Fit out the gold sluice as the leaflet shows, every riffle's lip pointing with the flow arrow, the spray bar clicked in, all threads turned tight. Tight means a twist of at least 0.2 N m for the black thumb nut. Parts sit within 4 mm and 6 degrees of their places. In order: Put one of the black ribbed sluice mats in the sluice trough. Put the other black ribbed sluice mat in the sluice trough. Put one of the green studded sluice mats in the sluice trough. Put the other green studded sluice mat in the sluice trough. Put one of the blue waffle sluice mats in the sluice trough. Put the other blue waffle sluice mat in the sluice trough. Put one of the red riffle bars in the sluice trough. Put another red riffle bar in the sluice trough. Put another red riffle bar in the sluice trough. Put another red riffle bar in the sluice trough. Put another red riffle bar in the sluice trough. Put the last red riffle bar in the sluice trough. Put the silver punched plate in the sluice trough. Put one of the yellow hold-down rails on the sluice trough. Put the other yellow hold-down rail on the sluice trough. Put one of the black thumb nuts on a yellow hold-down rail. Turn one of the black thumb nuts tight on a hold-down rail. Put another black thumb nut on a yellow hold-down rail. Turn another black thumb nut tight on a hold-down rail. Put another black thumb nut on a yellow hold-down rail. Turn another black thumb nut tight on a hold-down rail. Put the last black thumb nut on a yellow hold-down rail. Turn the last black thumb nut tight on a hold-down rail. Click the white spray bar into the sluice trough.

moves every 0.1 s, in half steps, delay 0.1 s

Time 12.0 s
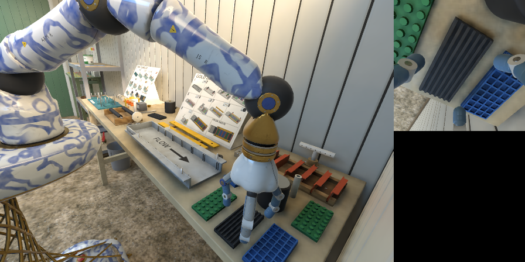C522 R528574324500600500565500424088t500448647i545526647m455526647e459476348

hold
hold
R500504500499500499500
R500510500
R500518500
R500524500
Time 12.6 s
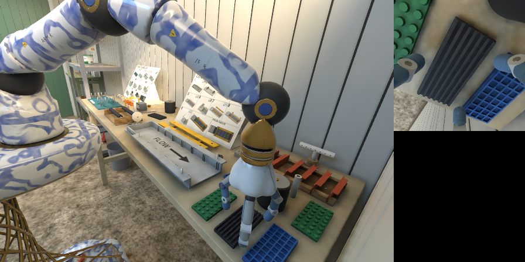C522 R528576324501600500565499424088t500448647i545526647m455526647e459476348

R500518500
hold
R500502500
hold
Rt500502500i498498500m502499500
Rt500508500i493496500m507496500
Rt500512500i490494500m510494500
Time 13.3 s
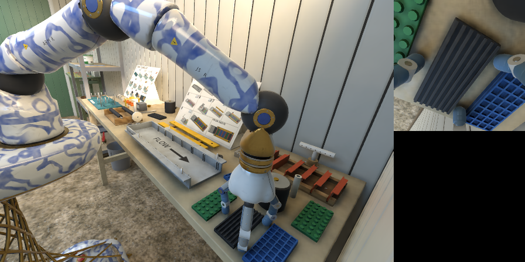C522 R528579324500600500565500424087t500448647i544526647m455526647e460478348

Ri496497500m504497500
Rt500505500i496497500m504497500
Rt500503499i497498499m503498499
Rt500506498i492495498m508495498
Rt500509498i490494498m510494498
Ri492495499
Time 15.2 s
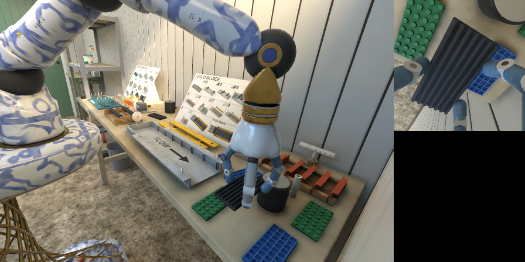C522 R526555327501600500565500424065t500454647i533519646m468519646e453464351

R449500601505500506500m500493499e469452534
R448502603507500505500
R448506597507500505500
R450514599507500507500
R453532593507500507500
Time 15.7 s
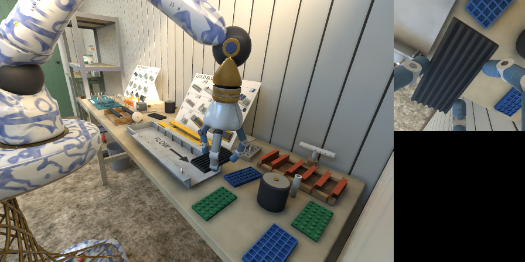C522 R513554352498600505565505424065t500454647i533519646m468519646e445451361

R460548578505500506500
R474552551506500503500
R489546524
R495528507
hold
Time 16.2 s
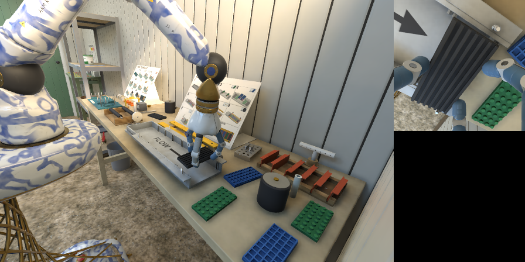C522 R504565370494599509564511424065t500454647i533519646m468519646e445451367

hold
hold
hold
hold
R500502500
R500506500500502500500
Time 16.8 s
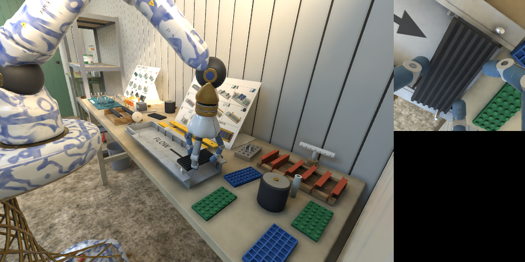C522 R504567370494599509564511424065t500454647i533519646m468519646e446452367

R499506501
R499504501
R500504500
R500506500
R500506500
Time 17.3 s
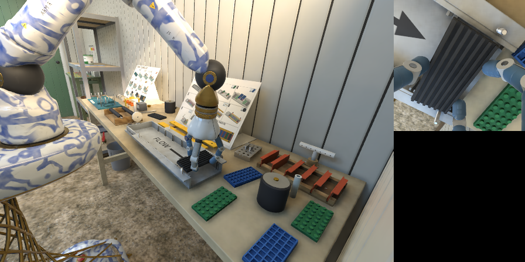C522 R504568370494599509564511424065t500454647i533519646m468519646e446452367

R500504500
R501504499
R502504496
R502506496
R500510500499500499500
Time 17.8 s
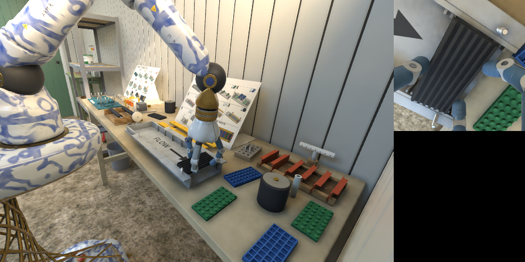C522 R504570370494599509564511424065t500454647i533519646m468519646e447453367

R498522504490500493500
R495530507483500488500
R497524506488500490500
R499512501t500509499i498495499m501496499
Rt500503500i499498500m500498500
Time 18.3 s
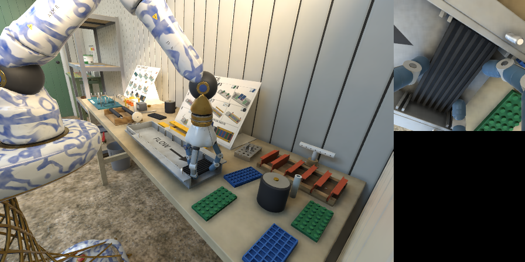C522 R504576370501600501564500423065t500453647i533519646m468518646e448454372

Rt500499500i501500500m499500500
Rt500499500i502500500m499500500
R500500500t500498500i502500500m498501500
Rt500498500i503501500m497501500
Rt500497500i504501500m496502500
Rt500498500i504501500
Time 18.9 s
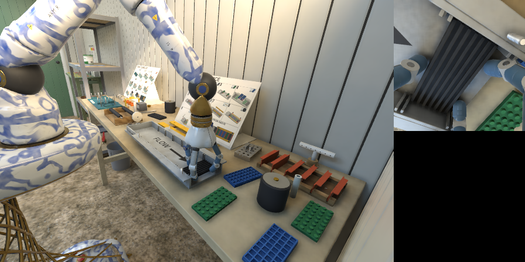C522 R503576370501600501564500423070t500450647i534521646m466520646e448454372

Rt500501500i505501500m496501500
Rt500503500
Ri506501500m496500500
Rm495500500
Ri507501500
hold
Rm494500500
R500496500i508501500m494499500
R500476500
R498454504i509501500m494499500
R494438514t500496500i510505500m489505500
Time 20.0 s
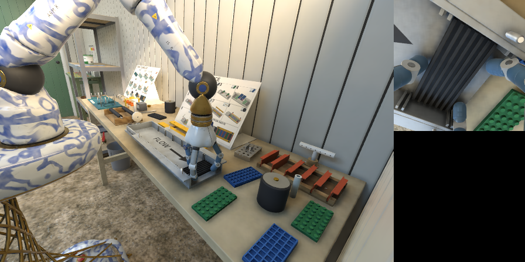C522 R504574370501600501564501423075t500452647i539522646m462521646e447453372

R488434531i504504500m494505500
R476448563m497504500
R463468592i499501500
R458484607m501501500
R456492612e476486539
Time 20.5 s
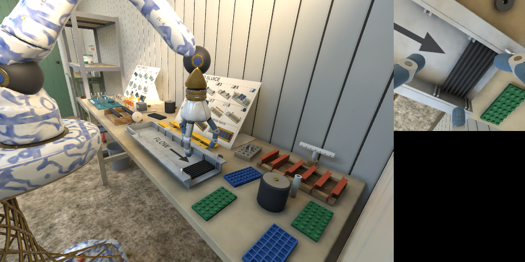C522 R498560383501600501564500423088t500448647i546526646m455525646e437444378

R456496612501496501500e479492536
R456496609501488501500
R455498610501476501500
R456500612501464501500
R456500612500458500500
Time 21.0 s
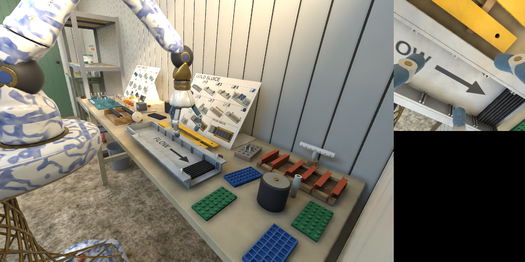C522 R486559413501600501571500429088t500448647i545526646m455526646e430442389

R455500610500454500500
R455500610500450500500
R456500612501448501500
R455500610501446501500
R455500610500444500500
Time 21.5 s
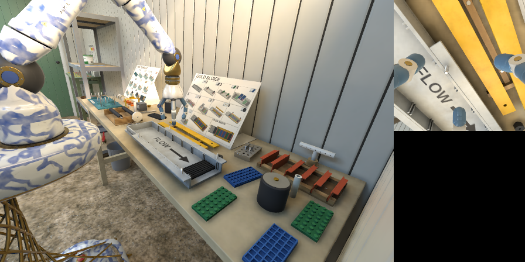C522 R474559443500600500594500467088t500448647i545526646m455526646e428444401

R453500609500444500500
R455502610500442500500
R456504609501444499500e508536547
R455506610501444499500
R453510609500446500500
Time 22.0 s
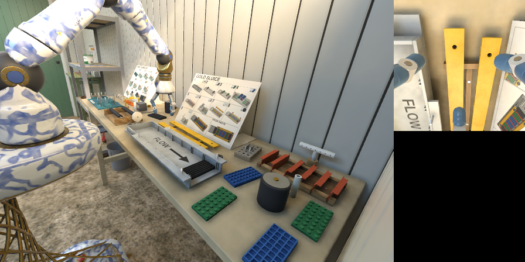C522 R462559473500600499598500520088t500448647i545526646m455526646e429453414

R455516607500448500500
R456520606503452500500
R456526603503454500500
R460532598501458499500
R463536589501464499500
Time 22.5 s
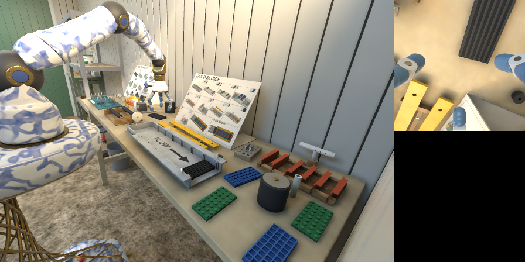C522 R450564502499600499577501564088t500448647i545526646m455526646e427470432

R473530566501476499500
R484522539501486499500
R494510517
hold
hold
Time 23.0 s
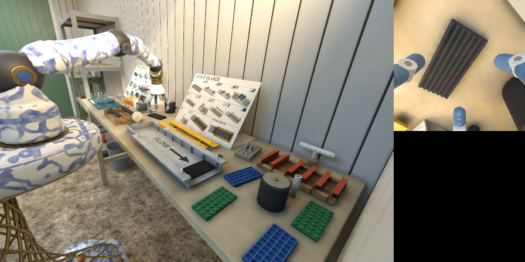C522 R443571517500600499562501578088t500448647i545526646m455526646e422486443

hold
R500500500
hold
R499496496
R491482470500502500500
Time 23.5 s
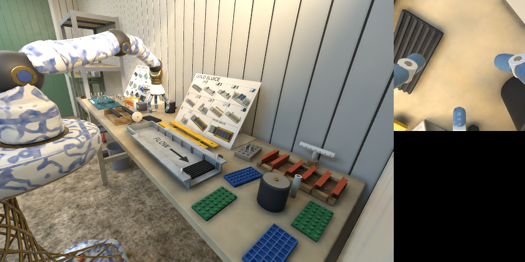C522 R443571517500600499563500578088t500448647i545526646m455526646e422486443

R484472441500504500500
R480490428500506500500
R483514434499506501500
R489516461
hold
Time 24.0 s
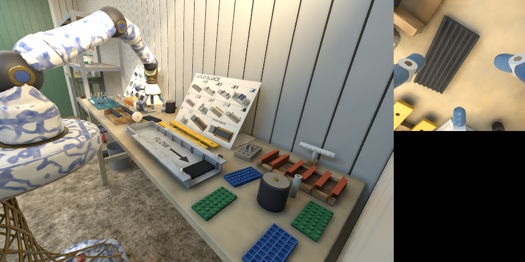C522 R439569504500600500565500576088t500448647i545526646m455526646e424469434

R499500499
hold
R500504500
R500522497
R500540497503500500500
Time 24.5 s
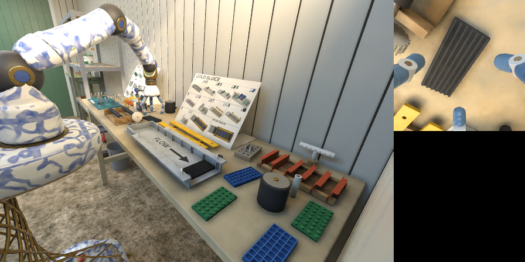C522 R439570502500600499566501575088t500448647i545526646m455526646e424469433

R501544499
R501534499
R500518500
hold
hold
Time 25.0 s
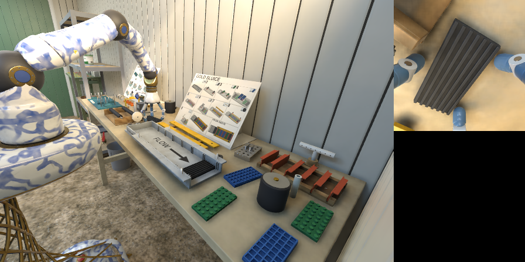C522 R439579502500600500566500575088t500448647i545526646m455526646e425473435

Rt500505499i495497500m505497500
Rt500511499i490494500m510494500
Rt500512500i490494500
Rt500503500i495497500m505497500
Rt500505499i493496499m508495499
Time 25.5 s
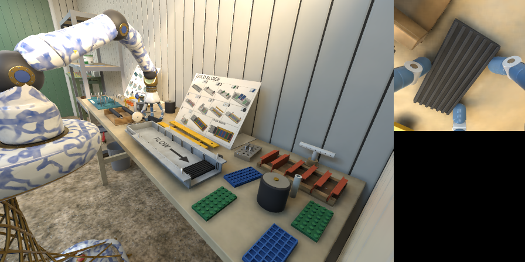C522 R439579502500600500566500575073t500456647i538523646m461523646e425473435

Rt500506499i492494499m509494499
Rt500509499i490493499m510493499
Rt500510499
hold
Ri494493499m506493499
hold
R500490500
R500468500i495492498m505492498
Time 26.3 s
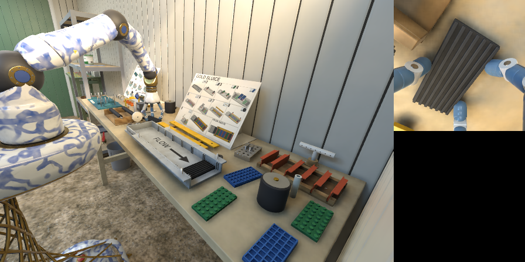C522 R439579502500600500566500575067t500456646i535521646m466521646e425473435

R500438500e501472483
R499410499
R504410477499494501500
R509436439499484501500i496492499m503493499
R513462409496464501500
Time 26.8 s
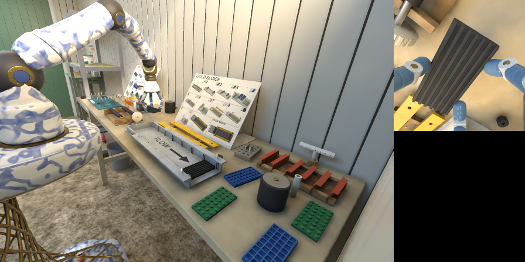C522 R439562500500600500564500577067t500455647i534520646m466520646e424463429

R515480393494442503500
R516492387493428504500
R516498385491418503500i497492499m502493499
R516502385491414503500
R516504387490412501500
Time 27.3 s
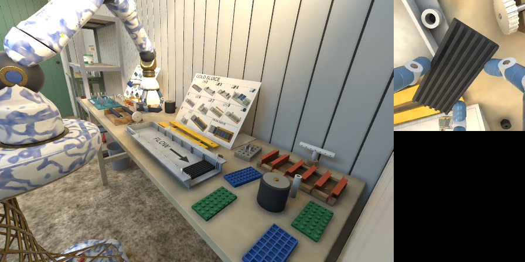C522 R443557472500600497515503599067t500455647i535520646m466520646e428449409

R516512387492416500500e510476434
R513522390493422498500e508480438
R510530411493438498500
R505536444494458500500
R502532473497476500500
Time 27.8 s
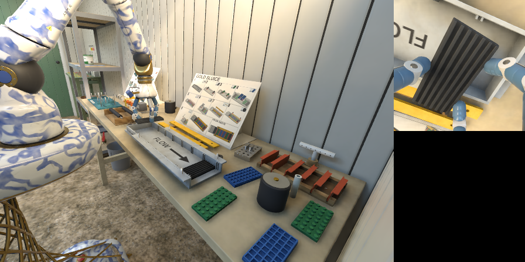C522 R447561443505600493445509583067t500455647i535520646m466520646e430442393

hold
R500502497
hold
hold
hold
hold
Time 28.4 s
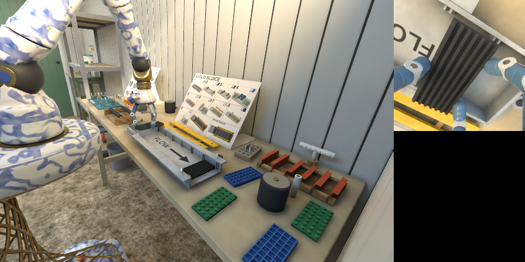C522 R447566440506600492437510577067t500455647i535520646m466520646e431443393

R501498499
hold
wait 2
R503508494
R503516489499502499500
R502514490
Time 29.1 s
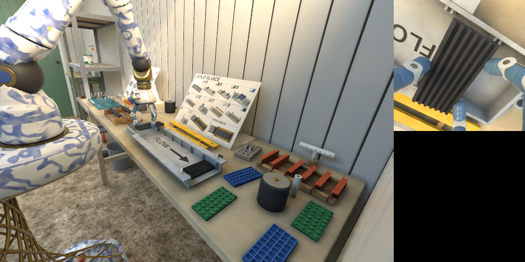C522 R448566439506600492437510577067t500455647i535520646m466520646e431443393

R500508497
R500506500
R500504500
R500504500
R500504500
